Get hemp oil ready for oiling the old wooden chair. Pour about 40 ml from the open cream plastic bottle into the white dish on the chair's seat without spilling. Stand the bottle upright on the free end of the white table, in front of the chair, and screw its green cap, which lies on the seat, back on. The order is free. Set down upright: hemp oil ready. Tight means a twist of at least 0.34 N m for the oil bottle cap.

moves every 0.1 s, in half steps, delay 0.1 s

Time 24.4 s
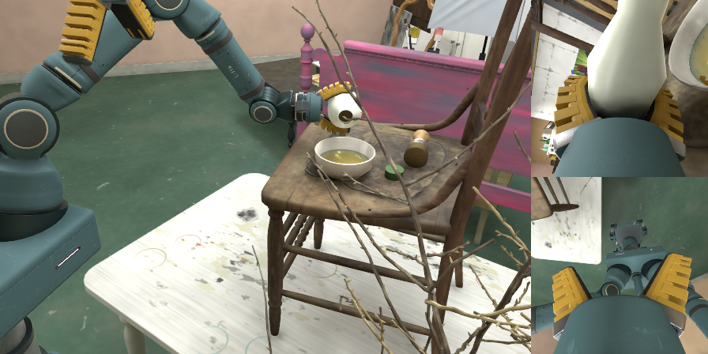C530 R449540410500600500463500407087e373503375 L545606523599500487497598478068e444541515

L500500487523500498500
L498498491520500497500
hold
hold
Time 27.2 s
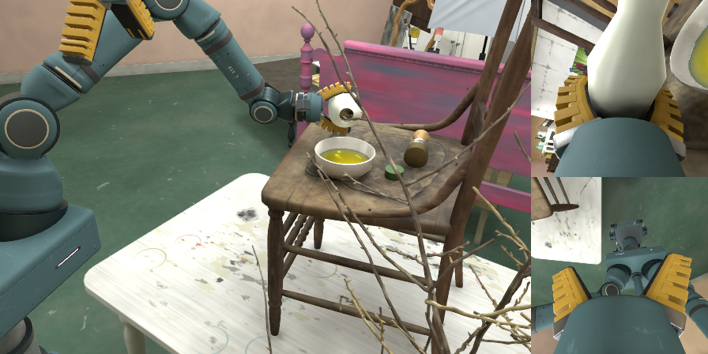C530 R449540410500600500463500407087e373503375 L545607524599500488497596473068e444542516

hold
L500498500
hold
hold
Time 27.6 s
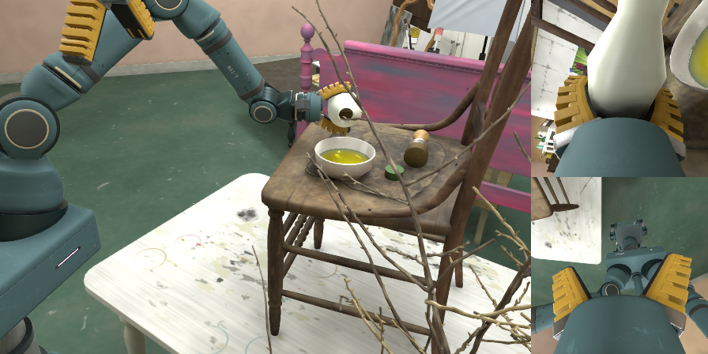C530 R449540410500600500463500407087e373503375 L545606524599500488497596473068e444542516

hold
hold
hold
hold
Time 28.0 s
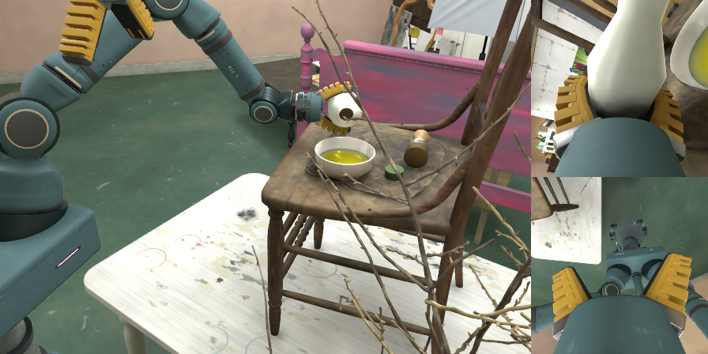C530 R449540410500600500463500407087e373503375 L545606524599500488497596473068e444542516

hold
hold
hold
hold
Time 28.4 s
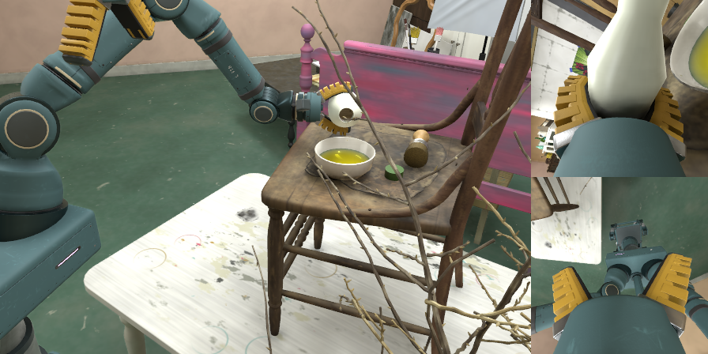C530 R449540410500600500463500407087e373503375 L545606524599500488497596473068e444542516

hold
hold
hold
hold
